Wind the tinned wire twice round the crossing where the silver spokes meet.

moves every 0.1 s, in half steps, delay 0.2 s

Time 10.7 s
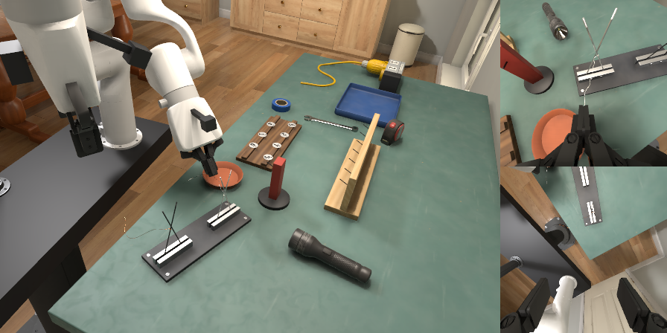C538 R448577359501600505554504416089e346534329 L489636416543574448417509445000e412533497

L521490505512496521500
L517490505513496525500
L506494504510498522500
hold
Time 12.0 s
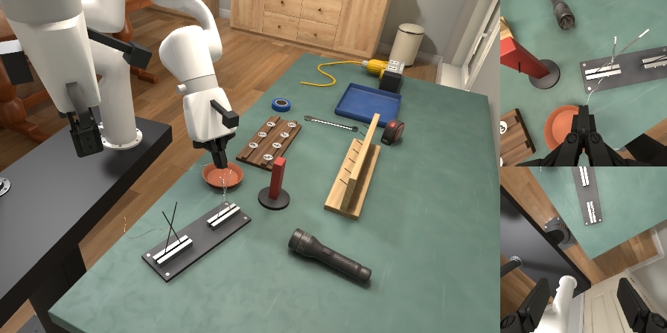C538 R448577359501600505554504416089e346534329 L493631418530585457418500442000e425538519

Le468488464
Le471490466
Le472492468
Le472494469
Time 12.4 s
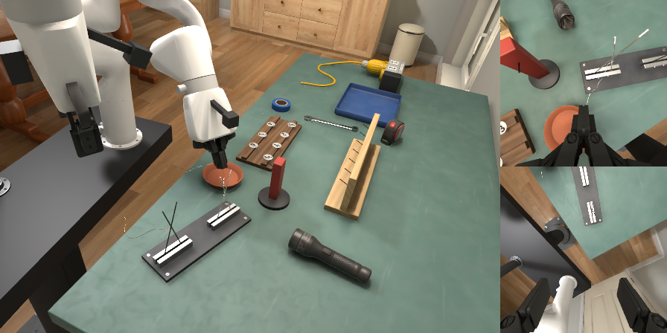C538 R448576359501600505554504416089e346534329 L493631418530585457418500442000e418535513

Le474494469
Le474496469
L512496498501500502500e484496467
L547486496504502511500e511496460
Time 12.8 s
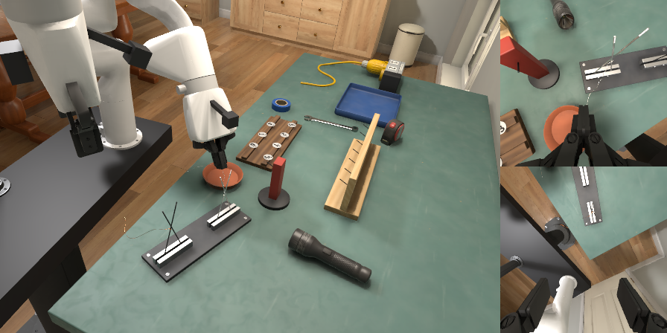C538 R448576359501600505554504416089e346534329 L493631418530585456418500443000e413534507

L583474488506504523500
L599466474511504532500
L587466457515506537500
L574466444517506536500
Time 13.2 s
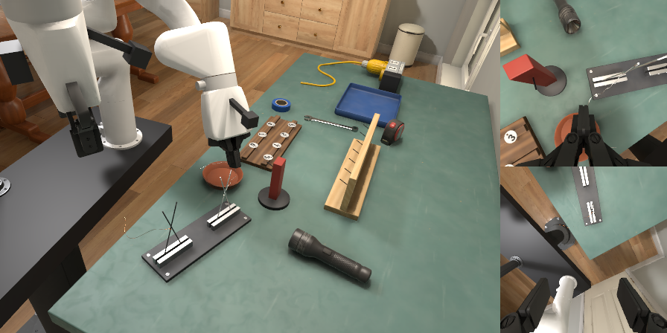C538 R448576359501600505554504416089e346534329 L501629417524587458418495443000e414533500

L559470439521506537500
L540474433523506534500
L527476427526506531500
L514482425530504530500
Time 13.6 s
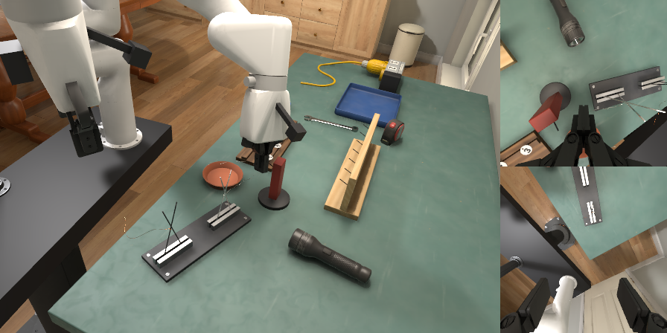C538 R448576359501600505554504416089e346534329 L515624407501594467418482445000e428536481

L502488421534504524500
L485496414538504517500
L470502413536504506500
L448514412530504494500
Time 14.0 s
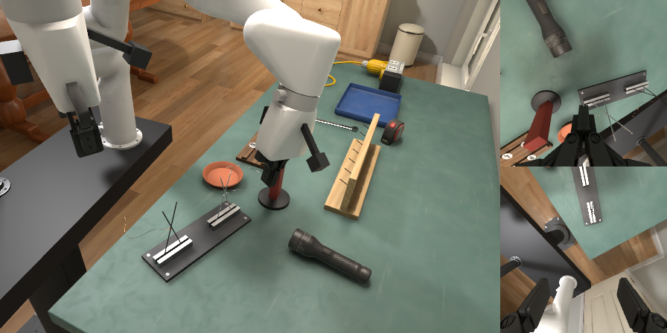C538 R448577359501600505554504416089e346534329 L518620391480597489421477444000e442547462

L429522419521502482500
L412524437505502471500
L404522462492500465500
L402518492479500465500
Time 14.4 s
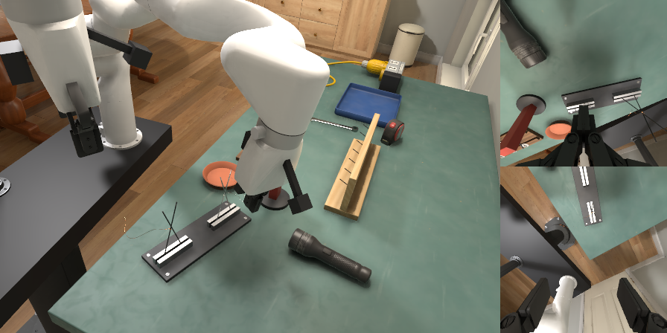C538 R448577359501600505554504416089e346534329 L508623376485599506419491442000e446559449

L402518515474500467500
L407516543469500471500
L416512561465500472500
L430514584464500475500
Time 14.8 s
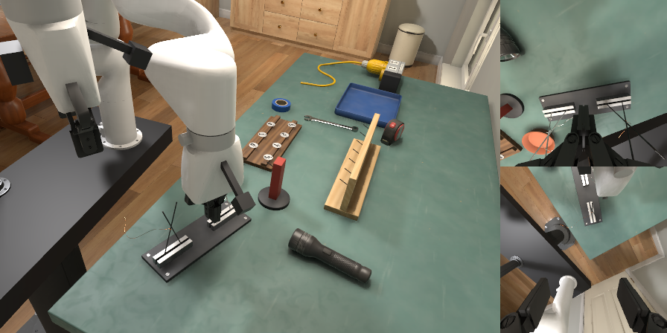C538 R448577359501600505554504416089e346534329 L490627374506600494418501442000e428544460

L446518595467502478500
L471518605471502483500
L497516607474502486500e485498622
L528512605478502491500
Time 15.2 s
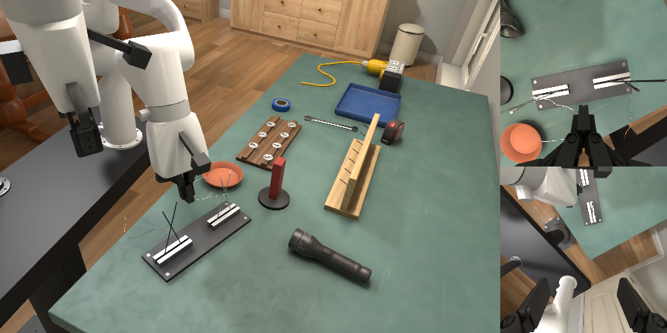C538 R448577359501600505554504416089e346534329 L478630390521594473418502442000e419533487

L550508595483502495500
L577500575488502502500
L583494556492502507500
L559494528
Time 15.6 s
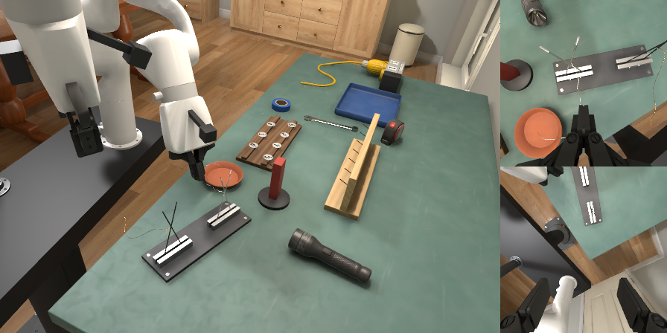C538 R448577359501600505554504416089e346534329 L484631409526588460418499443000e417534507

hold
hold
hold
hold
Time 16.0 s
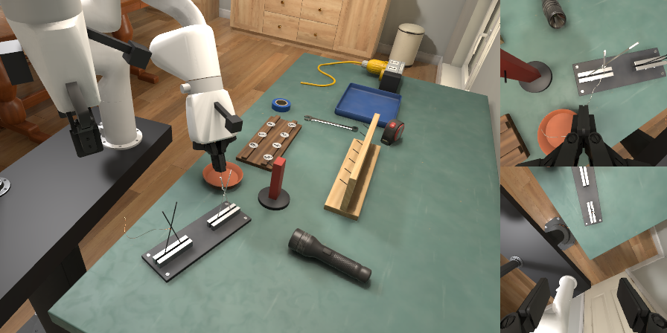C538 R448577359501600505554504416089e346534329 L493631414523588457417494444000e420534510

L500500500
hold
L509498501501494504500
L528496501501482510500
L546494499504472518500
L554492496506466523500
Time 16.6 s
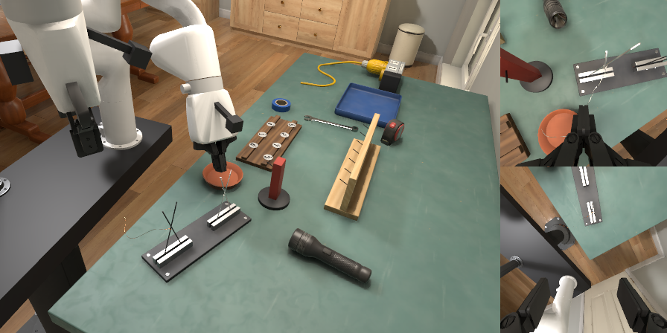C538 R448576359501600505554504416089e346534329 L493631414523588458418494443000e420534510

L553490488509466525500
L551490482510466524500
L546490475514468523500
L543490472516468522500
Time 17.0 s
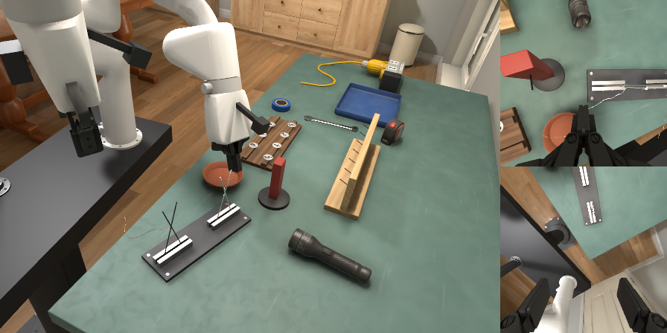C538 R448576359501600505554504416089e346534329 L502629413518592465432486428000e422533500

L539490467519470523500
L534490465521470522500
L528488460522472522500e513540385
L522488459524474519500
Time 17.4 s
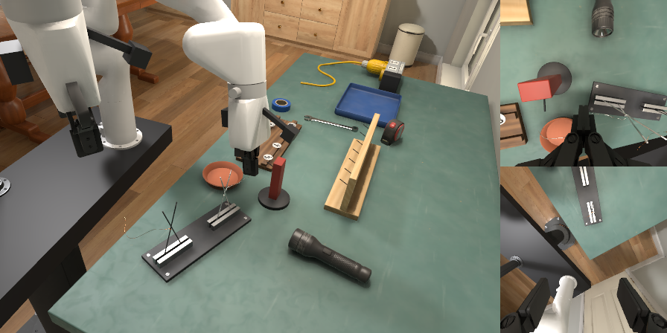C538 R448576359501600505554504416089e346534329 L511627408510597478451485414000e423535480

L518488455526474519500
L511488454527474518500
L505488454530474519500
L496486453532474518500
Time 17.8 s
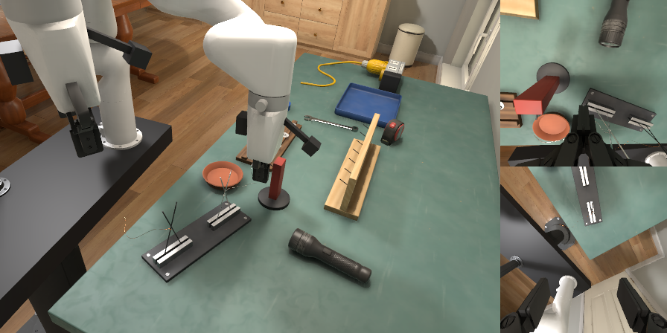C538 R448576359501600505554504416089e346534329 L515625400500600493469493405000e427543460

L488484453531474517500
L478484450531474515500
L463488449529474509500
L444496450522476503500
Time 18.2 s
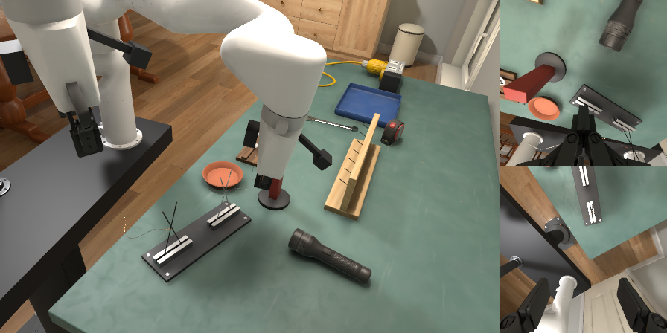C538 R448576359501600505554504416089e346534329 L515623393489599510484508402000e436557446

L425502450510480492500
L423510461492488484500
L428516481478496478500
L437520503470498475500e373392568
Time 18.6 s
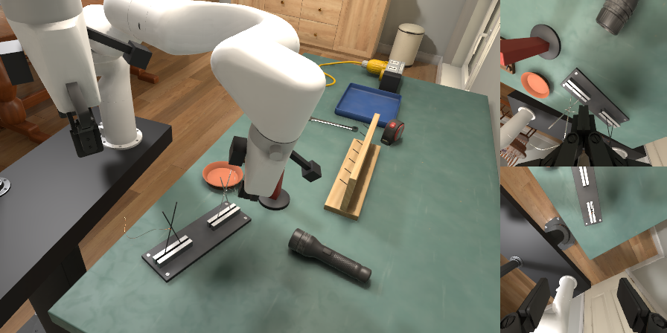C538 R448577359501600505554504416089e346534329 L505621382483596523501524403000e441567440

L440520517467500473500e393400593
L444520528465500472500e418408618
L453518540463502473500
L459520552464500475500
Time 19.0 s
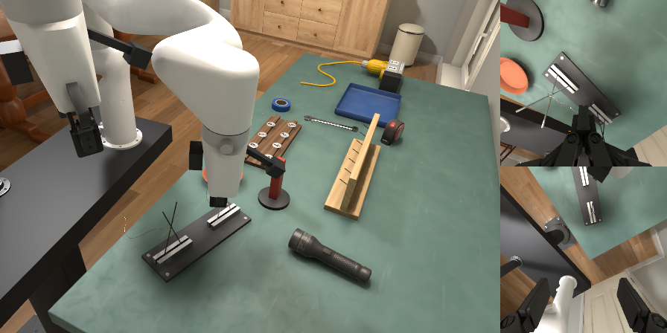C538 R448577359501600505554504416089e346534329 L492624380497600507506508400000e419549449

L464524561466502476500
L474528571467502478500e597472703
L482528574467502480500
L501516580468502482500
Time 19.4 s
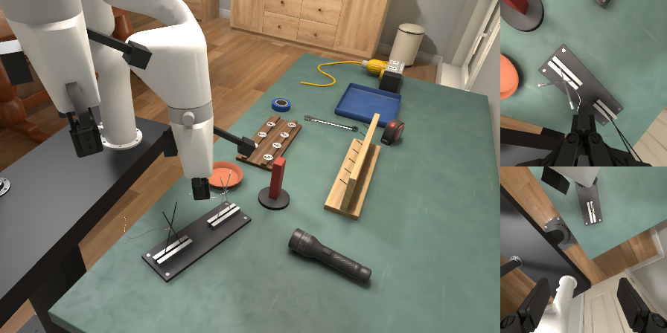C538 R448576359501600505554504416089e346534329 L485627389514598485505484401000e417535479

L527506584473502484500
L568504578
L589496556498502501500e523512528
L607488522512500509500e541506477
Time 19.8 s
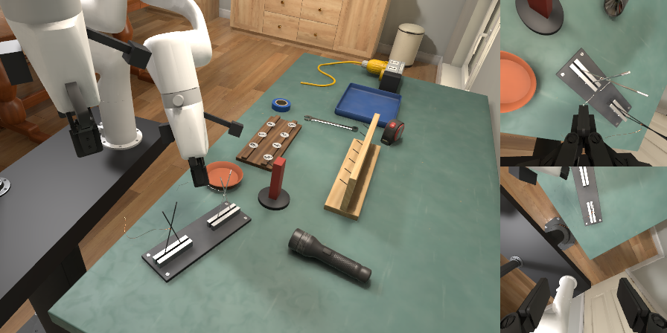C538 R448576359501600505554504416089e346534329 L485631404525590465501464407000e428535509

L609484496520500516500e547502435
L589482464525500517500e553504409
L573480447525500517500e574520421
L553486441524500515500
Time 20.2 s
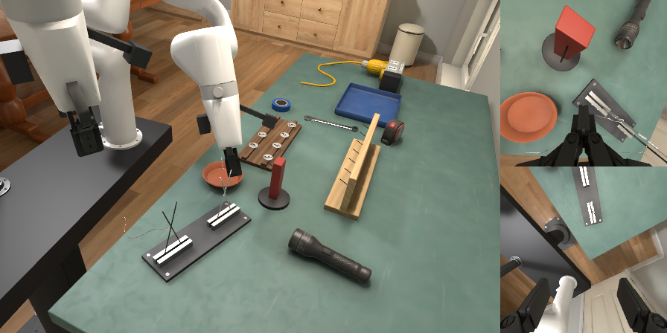C538 R448577359501600505554504416089e346534329 L503630410521592468502467406000e434537507

L537492449521498512500
L518498462515498507500
L510498480
hold
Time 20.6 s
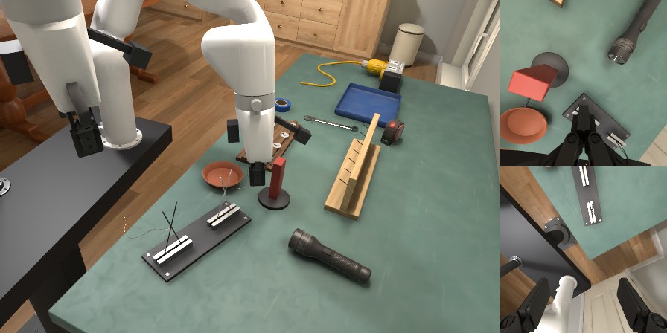C538 R448577359501600505554504416089e346534329 L513628399510598483504482402000e449542495

hold
hold
L507514502
L507528502
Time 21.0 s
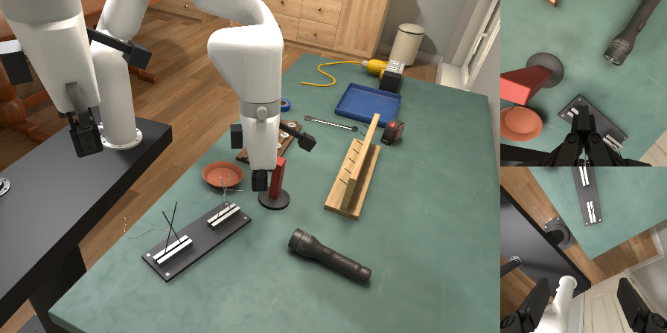C538 R448576359501600505554504416089e346534329 L514628397508599486505486401000e453544492

L503538503
L503530501
L503520501
hold
